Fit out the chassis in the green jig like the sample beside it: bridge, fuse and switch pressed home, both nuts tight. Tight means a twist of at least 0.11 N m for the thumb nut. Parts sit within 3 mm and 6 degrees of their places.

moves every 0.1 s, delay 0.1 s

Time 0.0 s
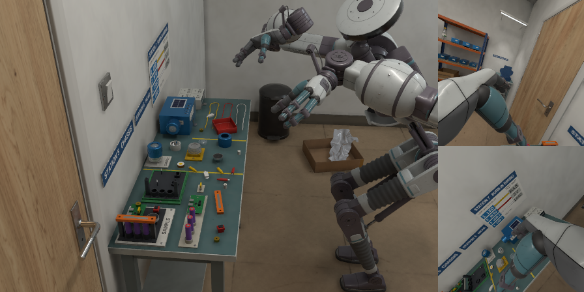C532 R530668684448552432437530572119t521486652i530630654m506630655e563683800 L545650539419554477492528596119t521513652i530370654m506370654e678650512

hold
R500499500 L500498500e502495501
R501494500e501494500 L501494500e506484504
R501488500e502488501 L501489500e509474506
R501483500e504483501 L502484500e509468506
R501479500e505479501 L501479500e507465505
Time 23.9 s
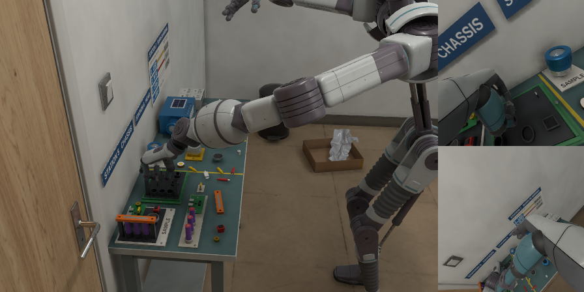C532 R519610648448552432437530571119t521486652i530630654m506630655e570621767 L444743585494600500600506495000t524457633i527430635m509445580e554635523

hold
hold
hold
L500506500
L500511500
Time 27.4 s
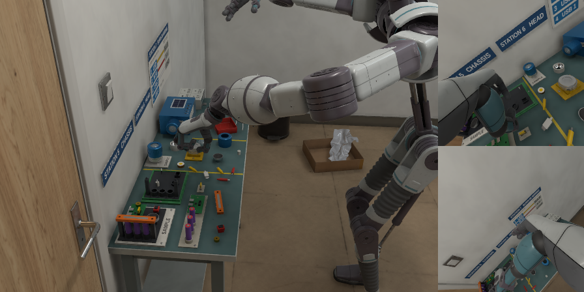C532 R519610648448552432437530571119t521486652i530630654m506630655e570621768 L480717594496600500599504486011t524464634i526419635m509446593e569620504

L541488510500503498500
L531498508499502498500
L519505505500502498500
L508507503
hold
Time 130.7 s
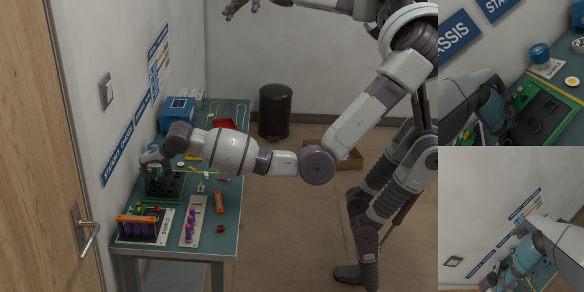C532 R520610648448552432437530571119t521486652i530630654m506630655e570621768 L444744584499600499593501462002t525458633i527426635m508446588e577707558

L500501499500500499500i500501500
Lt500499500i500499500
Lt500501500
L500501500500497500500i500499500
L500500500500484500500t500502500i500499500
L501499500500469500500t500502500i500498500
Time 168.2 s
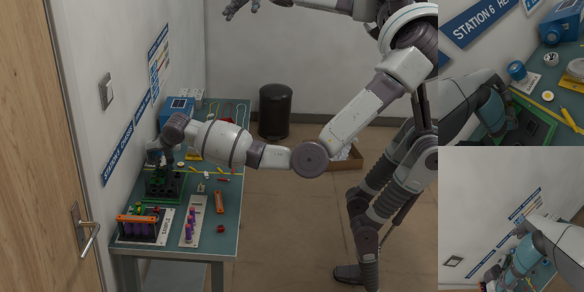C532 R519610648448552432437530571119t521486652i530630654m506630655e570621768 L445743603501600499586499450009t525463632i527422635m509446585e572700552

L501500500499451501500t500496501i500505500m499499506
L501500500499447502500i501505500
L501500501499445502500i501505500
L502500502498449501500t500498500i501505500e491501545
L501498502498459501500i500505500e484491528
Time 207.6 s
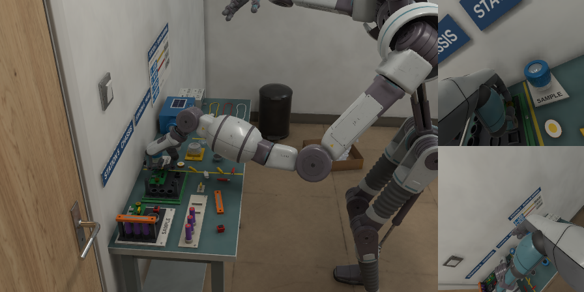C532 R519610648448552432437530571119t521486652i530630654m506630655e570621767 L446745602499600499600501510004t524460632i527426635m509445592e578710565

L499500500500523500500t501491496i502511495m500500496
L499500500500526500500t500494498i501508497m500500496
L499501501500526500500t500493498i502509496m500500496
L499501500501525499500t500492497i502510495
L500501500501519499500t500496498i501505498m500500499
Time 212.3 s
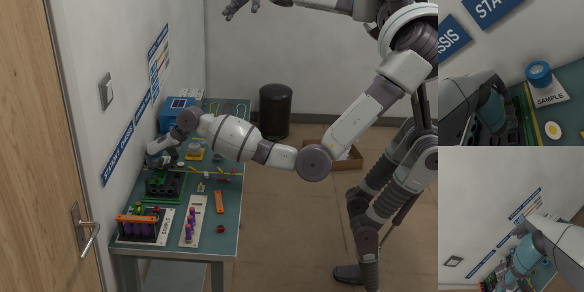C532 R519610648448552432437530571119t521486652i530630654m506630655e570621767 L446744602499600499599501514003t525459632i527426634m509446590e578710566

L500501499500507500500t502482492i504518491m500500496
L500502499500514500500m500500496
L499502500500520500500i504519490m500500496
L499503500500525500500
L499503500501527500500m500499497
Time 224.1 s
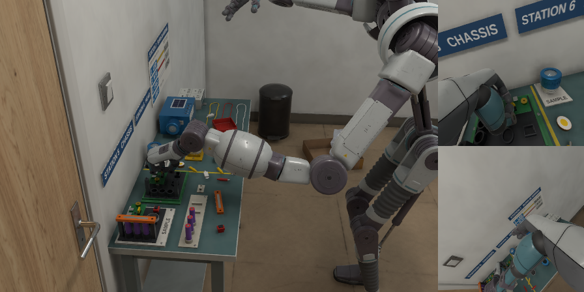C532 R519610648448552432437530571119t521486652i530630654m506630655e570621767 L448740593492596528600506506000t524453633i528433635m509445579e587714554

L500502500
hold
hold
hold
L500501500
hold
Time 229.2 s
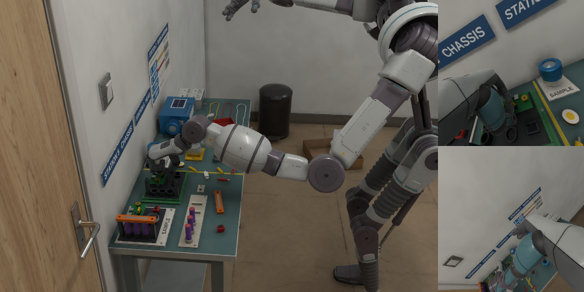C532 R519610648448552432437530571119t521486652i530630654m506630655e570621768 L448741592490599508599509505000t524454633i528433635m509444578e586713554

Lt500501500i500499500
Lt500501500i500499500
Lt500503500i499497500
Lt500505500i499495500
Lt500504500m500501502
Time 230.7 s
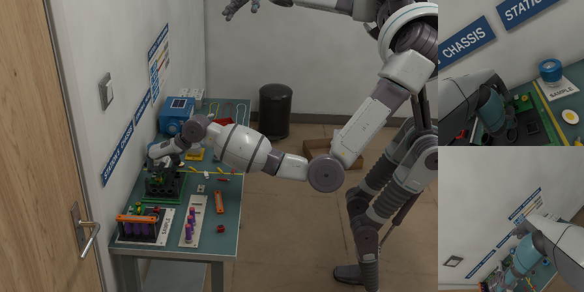C532 R519610648448552432437530571119t521486652i530630654m506630655e570621768 L448739592490599508599509505003t524459633i527425635m509445593e585713554

L499489499499512499500t500507500i499493500
L498493497499516499500
L498495497499518499500
L498497496499519499500i500499500
L498497497499520499500
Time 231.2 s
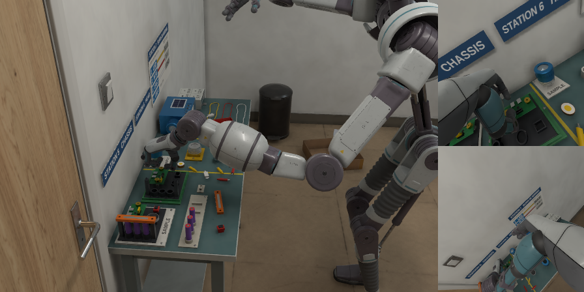C532 R519610648448552432437530571119t521486652i530630654m506630655e570621768 L447734591493599507599508485014t524466633i526418635m509445593e582708548

L497497496499520499500
L497497497499520499500
L497498496499520499500
L498497496499520499500
L498497496499519499500
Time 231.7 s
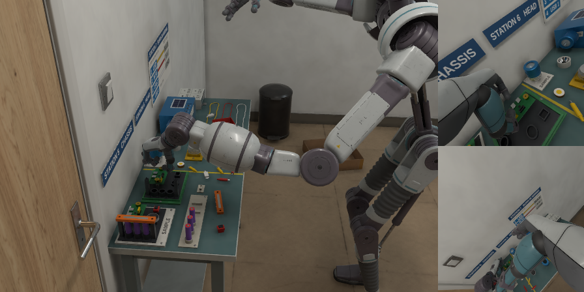C532 R519610648448552432437530571119t521486652i530630654m506630655e570621768 L446733590497600506586506449014t524466633i526417635m509445593e576700544

L498498497499519499500
L497499497499519499500
L497499497499520499500
L498499497499520500500
L498498497499519500500
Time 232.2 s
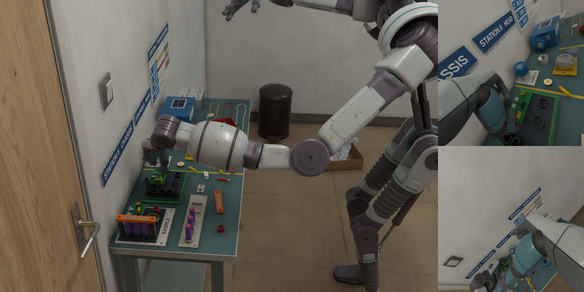C532 R519610648448552432437530571119t521486652i530630654m506630655e570621767 L445732588500600504563503423014t524466633i526417635m509445593e569692544

L498499496498519500500
L498498496498519500500
L498499497498520500500
L498500497498520500500
L497500497499519500500
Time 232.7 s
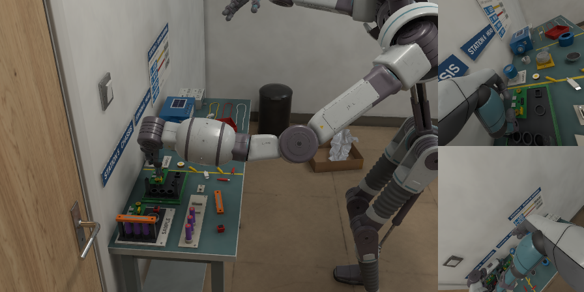C532 R519610648448552432437530571119t521486652i530630654m506630655e570621767 L444732586500600502537501407014t524466633i526417635m509445593e560683549

L498501497499519500500
L499501498498518500500
L499501498498516500500
L500502499499512500500
L500502499499508500500
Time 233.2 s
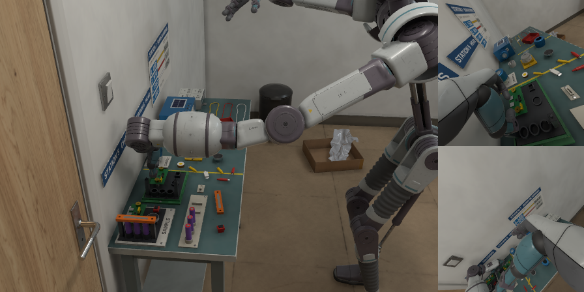C532 R519610648448552432437530571119t521486652i530630654m506630655e570621767 L443732585500600500505500400014t524466633i526417635m509445593e550671557

L500502500499504500500
hold
hold
L500500500500500500500
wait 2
L507509504504501500500t500497500i500503500
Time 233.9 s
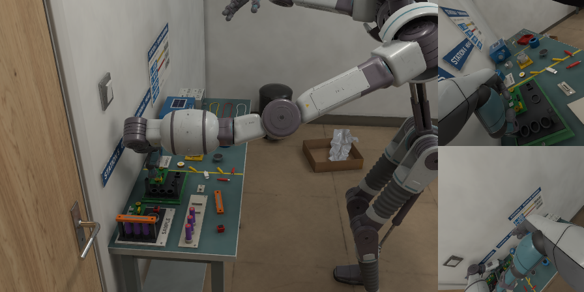C532 R519610648448552432437530571119t521486652i530630654m506630655e570621768 L443733585500600499498499400014t524466633i526417635m509445593e547667560

L513517508507501500500t500498500i500502500
L512521506506501500500t501490497i501509496m500500498
L504515502t500499500i500502500m500501500
L500511500t501500500i500502500
L500511501t501492497i501509497m500500498
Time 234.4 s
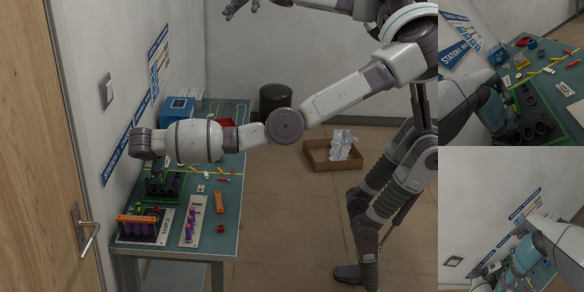C532 R519610648448552432437530571119t521486652i530630654m506630655e570621768 L447740587500600506496506400006t524460632i526423634m509446592e550673559

L500509500t500501501i500500501m500500501
L500506500t500497500i500503500m499500500
Lt499505503i499494503m500500502
L500503500
hold
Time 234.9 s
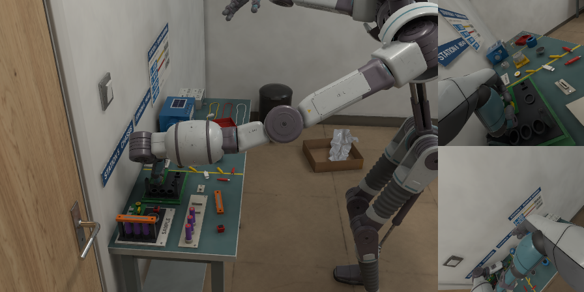C532 R520610648448552432437530571119t521486652i530630654m506630655e570621768 L447742587500600506497506400003t524458632i527424635m509446593e550673561

Lt500504503i500499500
Lt500505503
hold
hold
hold
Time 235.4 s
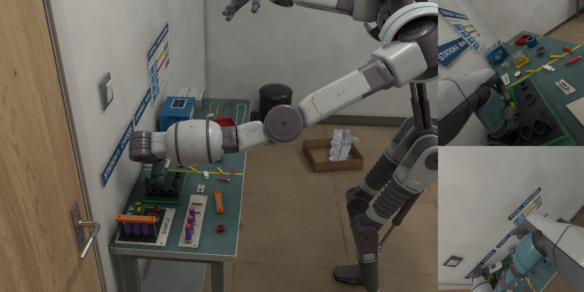C532 R520610648448552432437530571119t521486652i530630654m506630655e570621768 L447742587500600506497506400006t524460632i526422635m509446593e550672561

Lt500505503
hold
L501503500
L501501500t499504503
L501500499
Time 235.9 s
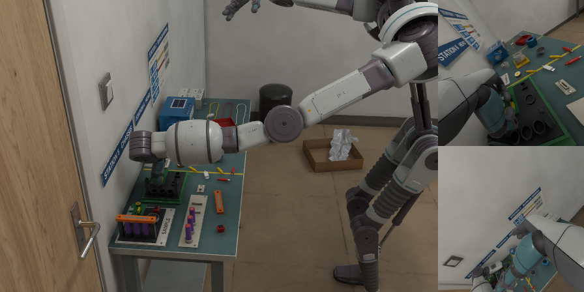C532 R520610648448552432437530571119t521486652i530630654m506630655e570621768 L447742587499600506496506400008t524462633i526422635m509446593e550672561

L501499499500498500500t500503503
L501499498500497500500
L501500498t500499500
L500500499t500497498
L501503500
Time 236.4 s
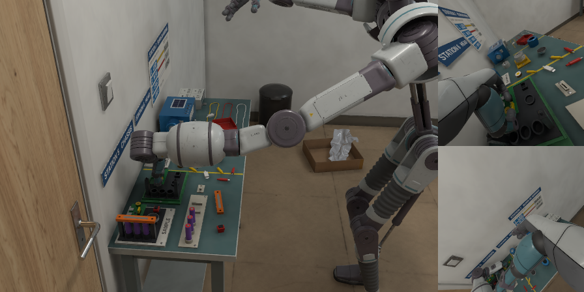C532 R519610648448552432437530571119t521486652i530630654m506630655e570621768 L447742587499600506499506400010t524464635i526422635m509446593e552675559

L501505500
L500504500
L500503500t500499499
hold
hold
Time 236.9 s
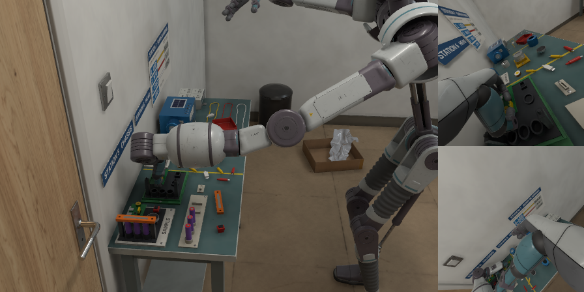C532 R519610648448552432437530571119t521486652i530630654m506630655e570621768 L447743587499600506499506400007t524462633i526422635m509446593e551675559

hold
L500500500500504500500
L500500501500508500500
hold
hold
L500501500
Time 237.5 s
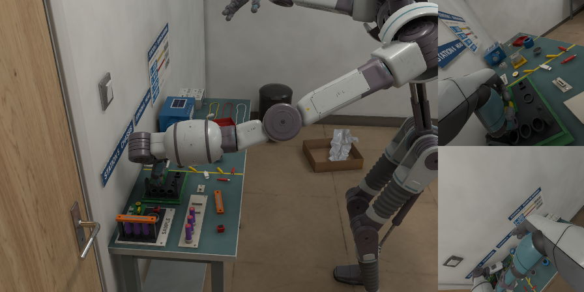C532 R519610648448552432437530571119t521486652i530630654m506630655e570620767 L447743587499600506492506400007t524461633i526422635m509446593e549671562

Lt500499500i500502500
Lt500496500i500505500
hold
Lt500496500i500505500
Lt500500499i500501499m500500499
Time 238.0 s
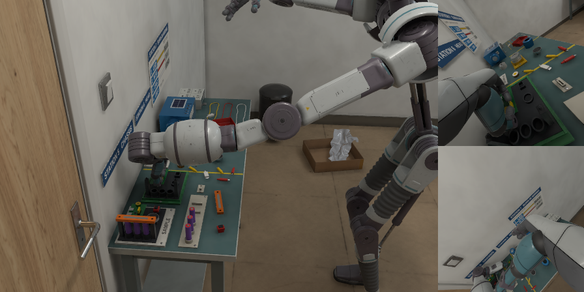C532 R519610648448552432437530571119t521486652i530630654m506630655e570621767 L447743587500600506492506400004t524459633i526425636m509446593e548671562

Lt501498498i501503498m500500496
hold
Lt500496499m500500496
Lt500497500m500500496
Lm500500496
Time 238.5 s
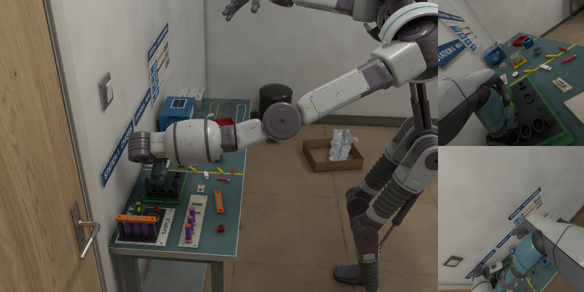C532 R519610648448552432437530571119t521486652i530630654m506630655e570621768 L447743587500600506492506400003t524459632i527426635m509446589e548671562

Li500503499m500500496
Lm500500496
L500501500
L500499500t501497499m500499497
L500496500
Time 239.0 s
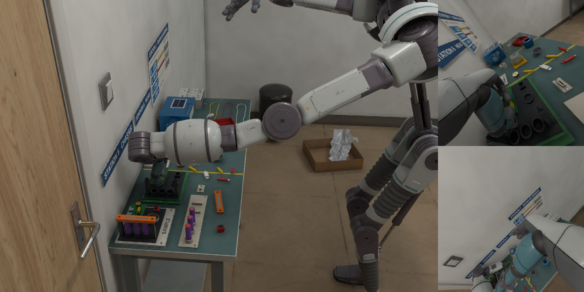C532 R519610648448552432437530571119t521486652i530630654m506630655e570621768 L447743587500600506492506400003t524459633i527426635m509446582e548671562

L500494500
L500492500t500498499i500501500m500500501
L500491500m500501503
L500490500
L500490500i500502499m500500503
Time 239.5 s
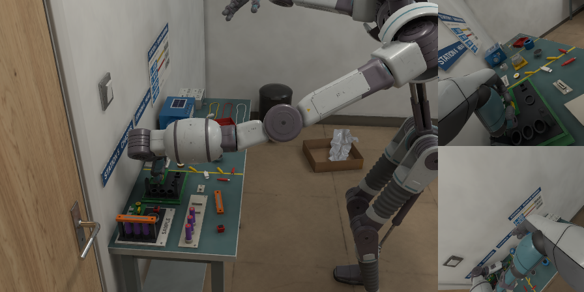C532 R519610648448552432437530571119t521486652i530630654m506630655e570621768 L447740587500600506492506400003t524459633i527426635m509445582e549672561

L500491500
L500492500
L500495499
L500497500
L500499500
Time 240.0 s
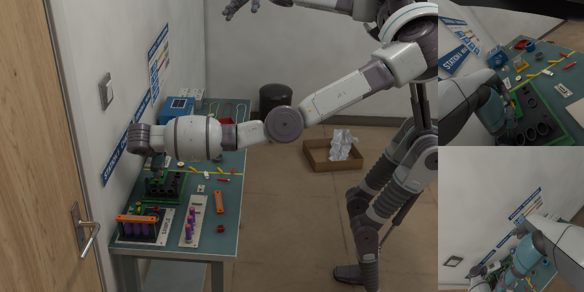C532 R519610648448552432437530571119t521486652i530630654m506630655e570621768 L447736587500600506492506400003t524459633i527426635m509445585e550672559

hold
hold
L502494500
L505487500
L516482499e517517476
L529483500500499499500e528528466
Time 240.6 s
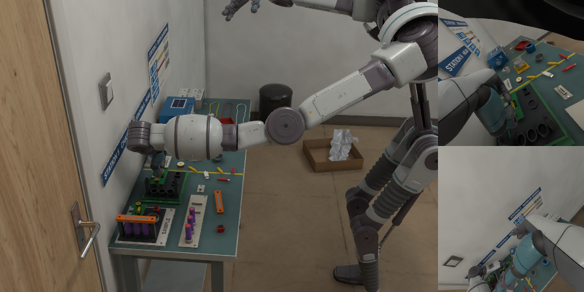C532 R519610648448552432437530571119t521486652i530630654m506630655e570621768 L448733587500600506492506400003t524459633i527426635m509445585e551673557

L542489499501498499500
L550497499501498499500
L553504498501498499500i500503499
L553509499501498499500t501497499m500500499
L552513499
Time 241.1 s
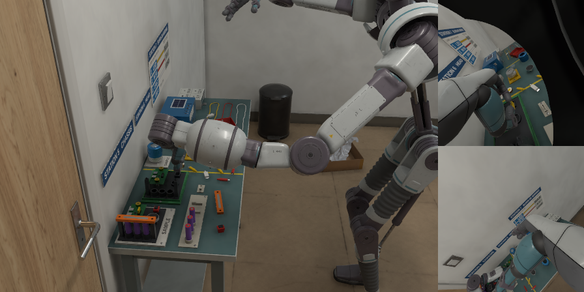C532 R519610648448552432437530571119t521486652i530630654m506630655e570621768 L465728587499600505494505400003t524459633i527426635m509445585e570690539

L551517500501498499500t501496499i501504499m500500498
L549520500m500500497
L548524499501498498500
L540525499t500496498
L531527499501499499500
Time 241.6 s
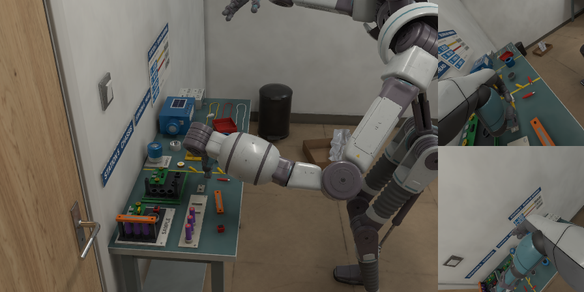C532 R519610648448552432437530571119t521486652i530630654m506630655e570621768 L493737587499600505498505400003t524459633i527427636m509445582e592703527

L517524500
L507519500501499499500t500497499i500503499
L501510500t500498499i500502499m500500502
L500504501500500500500
Lm500500503
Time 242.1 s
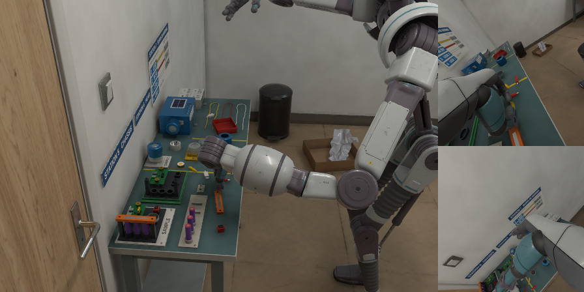C532 R519610648448552432437530571119t521486652i530630654m506630655e570621768 L502746587500600506500506400003t524459633i527426636m509445581e601707524

L500500500
hold
hold
L500504501
L500507501
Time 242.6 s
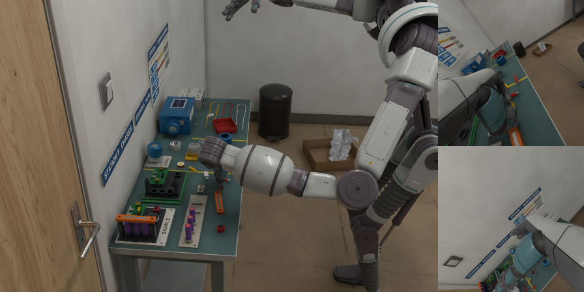C532 R519610648448552432437530571119t521486652i530630654m506630655e570621767 L502747587500600506500506400003t524459633i527427636m509445585e601707524

L500507501499500500500
L500505500
L500504500
hold
L500502500
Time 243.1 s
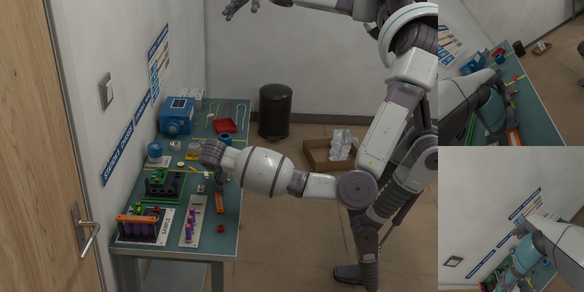C532 R519610648448552432437530571119t521486652i530630654m506630655e570621767 L502750587500600505500505400003t524459633i527427636m509445585e602708525

hold
Lt501497499
Li501503499
Lt501496499m500500499
Lm500500498
Li500503498m500500497
hold
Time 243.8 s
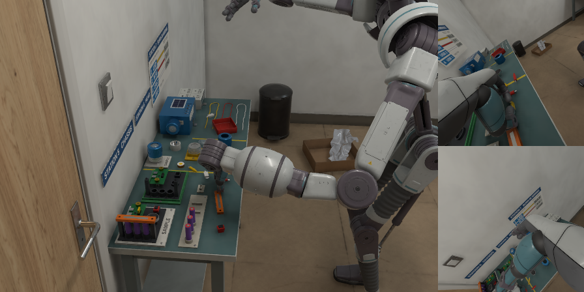C532 R519610648448552432437530571119t521486652i530630654m506630655e570621768 L502750587500600505500505400003t524459633i527427636m509445583e602708525

L500501500t501497499i500503499
Lm500500501
Li500502499m500500502
Lt500498499
Lm500500502
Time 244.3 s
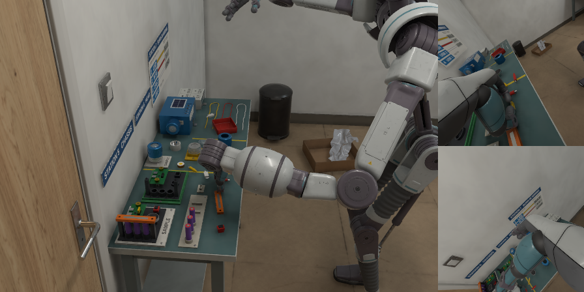C532 R519610648448552432437530571119t521486652i530630654m506630655e570621768 L502750587500600505500505400003t524459633i527426635m509445583e602708525

Lt500499500i500501500m500500501
Lt501500500i500500501m500500499
Lt500501500i500499500
hold
Lt500502500i500498500
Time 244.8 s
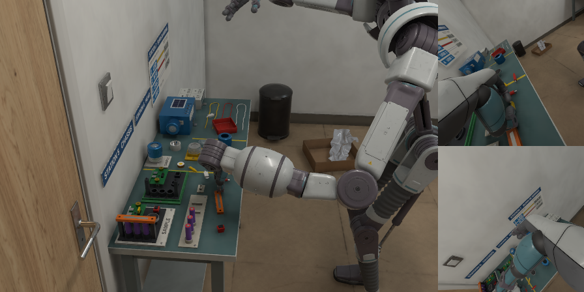C532 R519610648448552432437530571119t521486652i530630654m506630655e570621768 L502750587500600505500505400004t524459633i527426636m509445583e602708525

Lt500502500
Lt500505500i499494500m500500501
Li499494500m500501505
Lm500500507
Lm500500507
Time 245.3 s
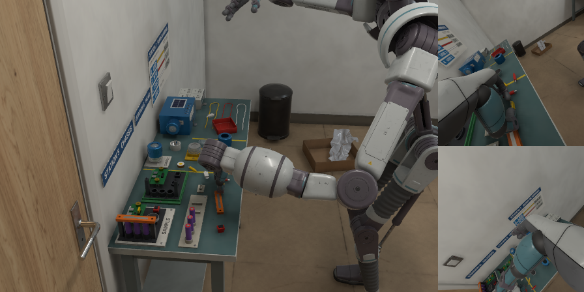C532 R519610648448552432437530571119t521486652i530630654m506630655e570621767 L502750587500600505500505400011t524464633i526420636m509446585e602708525

Lm500500505
hold
hold
L500492500
L500485500500499500500t500498500i500502500
L500483499501495503500t500497499i500503499
